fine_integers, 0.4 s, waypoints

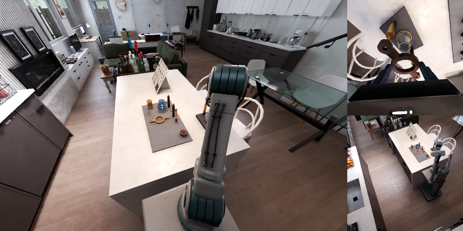R 567 -376 203, 36 -20 -91, 47 88 -1, 77. Base. Head -19 42. Camera 3 123 713, 70 -24 -67, -32 -95 0
56696,-37555,20295,6632,26431,-1543,7725,0,0,0,-3291,7396

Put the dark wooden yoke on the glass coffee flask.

56739,-37507,19988,6639,26428,-1542,6731,0,0,-4,-3299,7401
